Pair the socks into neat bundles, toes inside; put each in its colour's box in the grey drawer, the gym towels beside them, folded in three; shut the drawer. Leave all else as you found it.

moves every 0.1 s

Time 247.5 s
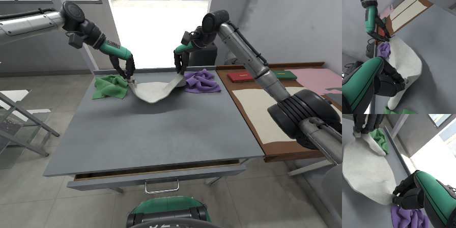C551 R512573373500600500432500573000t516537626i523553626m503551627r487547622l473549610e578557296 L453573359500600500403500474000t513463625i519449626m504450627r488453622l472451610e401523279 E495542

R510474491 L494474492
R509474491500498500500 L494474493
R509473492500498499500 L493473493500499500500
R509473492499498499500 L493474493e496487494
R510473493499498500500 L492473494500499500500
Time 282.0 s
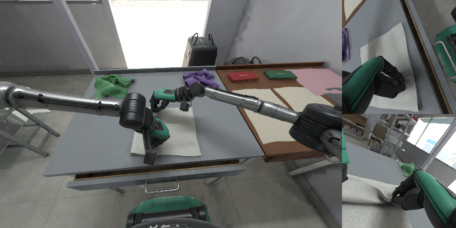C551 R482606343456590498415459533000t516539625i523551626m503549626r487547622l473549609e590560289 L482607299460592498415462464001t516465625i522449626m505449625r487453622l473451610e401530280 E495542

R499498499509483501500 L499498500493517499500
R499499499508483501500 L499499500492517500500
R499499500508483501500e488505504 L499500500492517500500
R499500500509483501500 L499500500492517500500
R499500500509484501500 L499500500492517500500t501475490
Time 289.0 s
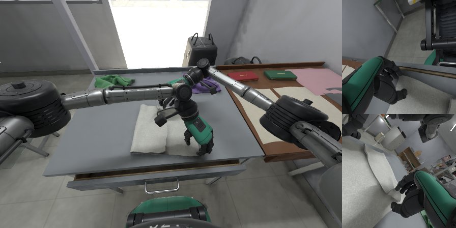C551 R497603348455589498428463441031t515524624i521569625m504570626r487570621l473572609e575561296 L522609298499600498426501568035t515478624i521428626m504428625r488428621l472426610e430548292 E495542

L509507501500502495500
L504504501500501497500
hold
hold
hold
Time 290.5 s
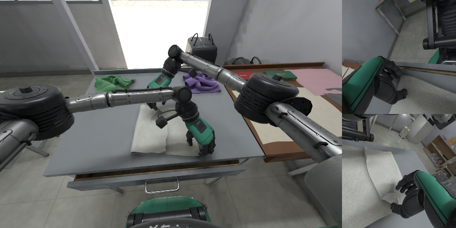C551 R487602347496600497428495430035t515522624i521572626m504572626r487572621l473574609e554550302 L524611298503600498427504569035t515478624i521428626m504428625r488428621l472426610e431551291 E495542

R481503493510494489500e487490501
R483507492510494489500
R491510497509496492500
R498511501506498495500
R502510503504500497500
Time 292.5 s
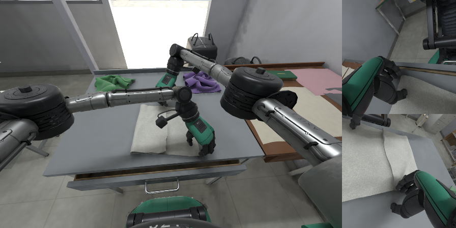C551 R499607360509599510434513426035t515522624i521572626m504572626r487572621l473574609e543546302 L524611298503600498427504569035t515478624i521428626m504428625r488428621l472426610e431550291 E495542

R517497498498500502500
R521497496496501503500
R526497494495501504500
R529498492495501504500e536503499
R530501489496501504500e539503497
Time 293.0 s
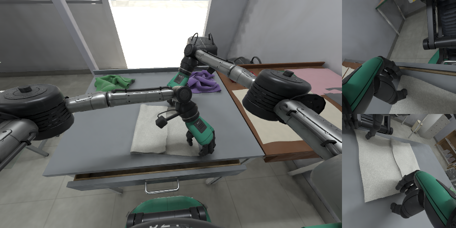C551 R512606356503600503432504427035t515522624i521572626m504572626r487572621l473574609e558547303 L524611298503600498427504569035t515478624i521428626m504428625r488428621l472426610e431550291 E495542

R529503487496501503500
R525505487496501503500
R519506488 L500500499
R513505491498500501500
R508503494
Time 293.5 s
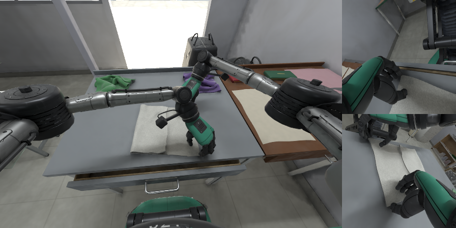C551 R522609351499600499431498427035t515522624i521572626m504572626r487572621l473574609e574550300 L524611298503600498427504569035t515478624i521428626m504428625r488428621l472426610e431550291 E495542

R504502496499500501500
hold
hold
hold
R499501499 L500501501
R498503499 L499502502
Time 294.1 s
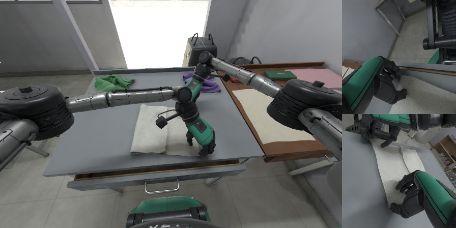C551 R523610350498600498431497427035t515522624i521572626m504572626r487572621l473574609e575551299 L524611298503600498427504569035t515478624i521428626m504428625r488428621l472426610e431551291 E495542

R498504498 L499503502
R498503498 L499502502
L499501501
hold
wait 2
R500500500 L500501499
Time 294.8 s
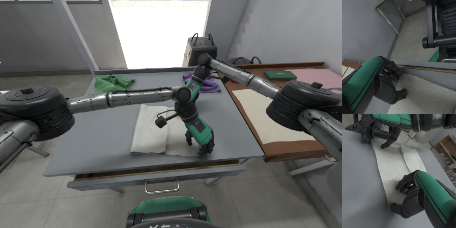C551 R522611349498600498431497427035t515522624i521572626m504572626r487572621l473574609e575552299 L524612299503600498427504569035t515478624i521428626m504428625r488428621l472426610e431551291 E495542

R500501500 L500502499
R500503500 L500502500
R500503500 L500502500
R500503500 L500503500
L500503500t500501500
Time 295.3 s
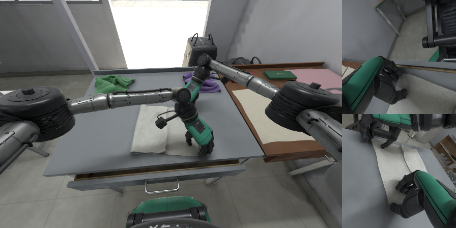C551 R522612350498600498431497427035t515522624i521572626m504572626r487572621l473574609e574552299 L524613299503600498427504569035t515478624i521428626m504428625r488428621l472426610e431552291 E495542

hold
R500503500m501500499
Lt500501501
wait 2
Rt500504500i500495500m500496501r500495500l500496500 Lt500496500i500506500m500505500r500505500l500504500
R500502499 L499503501t500495500
R499502498i500494500l500496500 L498502502t500495500i500506500m500505500r500505500l501504500
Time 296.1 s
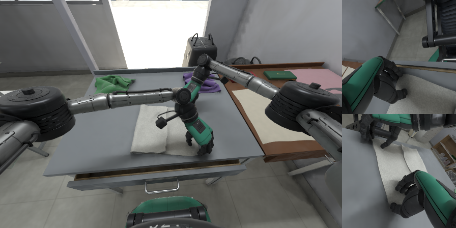C551 R522612349498600498431498427031t515523624i521569626m505569625r487569621l473571609e575552299 L524613299503600498427503569030t515477625i521432626m504432625r488432622l472428610e431552291 E495542

R499503498t500504500i500494500m499495500r500495500l500495500 L498502502t500494500i500506500m500505500r500505500l501505500
R499503498t500504500i500494500m499495500l500495500 L498502502t500495500i500506500m500505500r500505500l500506500
R499502497t500504500i500494500m500495500r500495500l500495500 L498502502t500494500i500507500m500505500r500505500
R499502497t500505500i500493499m500495500r500495500l500494500 L498503502t500494500i500507500m500505500r500505500l500506499
R499503498t500505500i500493499m500495500r500495500l500494500 L498503502t500494500i500507500m500505500r500505500l500506499
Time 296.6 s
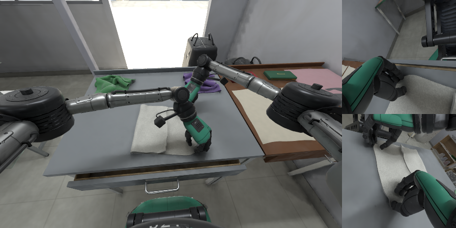C551 R521612348498600498431498427019t515528624i521561626m504562625r487562621l473564610e576553299 L523613300503600498427503568016t515471625i521441626m504439625r488439622l472436610e431552291 E495542

R498503498t500505500i500493500m500495500r500495500l500494500 L498502502t500493499i500507499m500505500r500505500l500506500
R498502498t500505500m500495500r500495500l500494500 L498502502t500493499i500508499m500505500r500505500l500505500
Rt500505500i500494500m500495500r500495500l500494500 Lt500493499i500507499m500505500r500505500l500505500
Rt500506500i500493499m500495500r500495500l500494500 Li500506499m500505500r500505500l500505500
R500503500t500506500i500493499m500494500r500495500l500494500 L500503500t500494500m500506500r500505500l500505500
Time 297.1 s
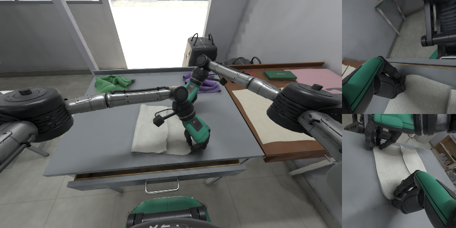C551 R520612347498600498431498427007t515533625i521554626m504555626r487554622l473555610e576553299 L522613301503600498427503569002t515465625i521450626m504446626r488446622l472445609e430552291 E495542

Rt500507499i500493498m500494499r500495500l500494500 Lt500498500m500506500r500505500l501505500
R501503500t500508499m500494499r500495500 L500502500m500506499r500505500l501505500
Rt500505499i499497499m500497499r500496500 Lt501489497i499505498m500503498
Rt501514496i499493498m501496498 Lt502480493i499509496m501505496
Rt502522493i498489496m501493497 Lt503474490i499512495m501506496
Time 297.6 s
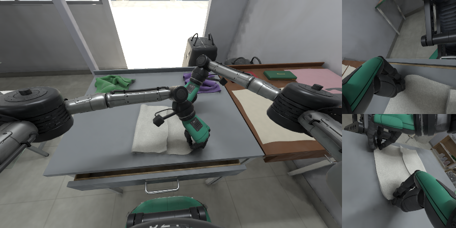C551 R520612347498600498431497427002t515534626i521550626m504552626r487548622l473549610e576553299 L522613301503600498427503569000t514462625i521455624m504450625r488452622l473451609e430552291 E495542

Rt503527490i498485494m501492496
hold
hold
Li497508496
R500501501500501499500 L500500499499499500500
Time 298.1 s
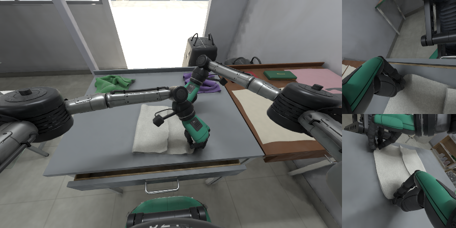C551 R520612347498600498431497427000t514536625i519550625m504552626r487547622l473549610e576553299 L522613301503600498427503568000t513460624i520454624m504450625r488453622l473451609e430552291 E495542

R500498500500504499500 L500497499499496499500i498509496
R499493500500507498500 L499493500500493499500
R498488500500510497500 L497488500500490498500
R496483500501513497500 L495485500499487497500
R494482499501516496500 L494483499499485496500
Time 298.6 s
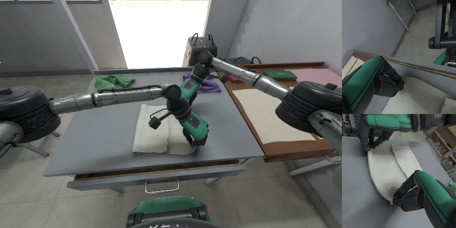C551 R519606347503600499420501441000t514536625i519550625m504552626r487548622l473549610e580551297 L520608301507600498416507555000t511460624i518454624m504450626r488453622l473451609e424550289 E495542

R492481499501517496500 L492482499499484496500
R490482499501517496500 L489483500499483496500e472490491
R487483499502517496500 L487484500498483496500
R485485499502517496500 L484485499498483496500
R483485499502517496500e503489501 L483486499498483496500
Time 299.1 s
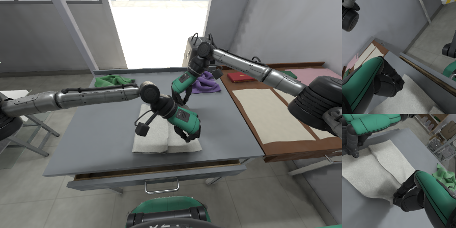C551 R513597347510599499405509469000t514536625i519550625m504552626r487548622l473549610e585547296 L514599301515599499404514526000t510459624i518454624m504451625r488453622l473451609e408546284 E495542

R483487499502517496500e501488502 L482487499498483496500i502508496m500505497r500496500l500498500
R482488498503516496500 L480488499497484496500i502507496l500496500
R480489498503516496500 L479490499496484496500r500497500
R478490499503517496500 L478491499496484496500t506480492
R477492498503517496500 L477492499497484497500t504489496i500504499m501503499
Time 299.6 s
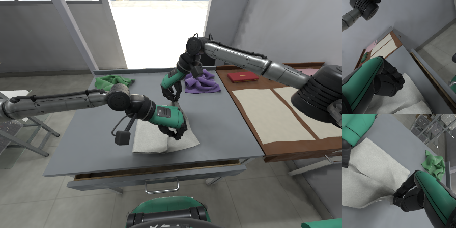C551 R503591346518598500402518500000t514536625i519550625m504552626r487547622l473549610e584542298 L503593300522597499403522495000t512457623i520452624m503450625r488449622l473447609e393543273 E495542

R477494498504517496500 L476495499497483497500t503499499i501499500m501501499
R478498498505516496500 L477498498496483496500t503500499i501499500m500501499e478493473
R478500498505516496500 L478500498495484496500m500501499
R479501499505517496500 L479501499495484496500
R479501499505517496500 L479502498495484496500
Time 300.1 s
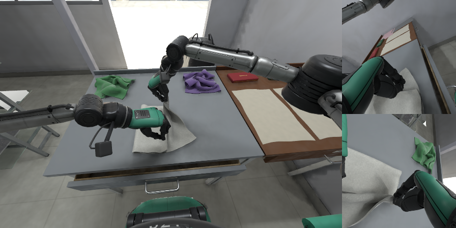C551 R491591346525597501408524531000t514536625i519550625m504552626r487547622l473549610e577538301 L492592300530595500411528463000t512461623i521454624m504450625r488449622l473447609e382540259 E495542

R479502498505516496500e480490507 L478502498496484496500m500501500
R478504498505515495500 L477505499496485496500
R476508498505515495500 L475508499495486495500
R476512499505513495500 L475513499496487494500i501497501
R479518498505511494500 L478518498496489494500
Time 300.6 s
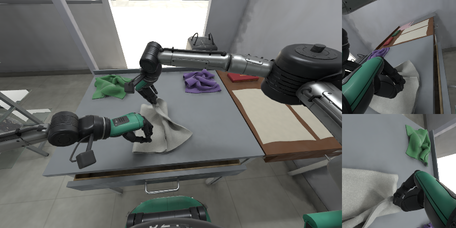C551 R479595345534594501422528556000t514536625i519550625m504552626r487547622l473549610e563535304 L479596299539592501427532439000t512461623i521453624m504450625r488449622l473447609e374540242 E495542

R484520498504508494500 L483521499497493495500
R489520499502504496500 L489521500499497496500t502497499
R494517500501501497500 L493517500500499497500
R498513500 L497513500
R499508499 L499507500
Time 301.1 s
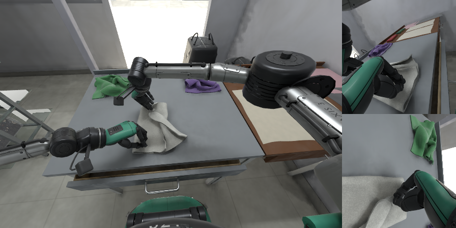C551 R475604345540591502427531561000t514536625i519550625m504552626r487547622l473549610e554538304 L475605298544590501432534435000t512460623i522453625m504450625r488449622l473447609e373542237 E495542

L500503499500500500500
hold
L500500500
hold
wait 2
L504497500500499501500t502499500i500496501m500499500r500498500l499498500
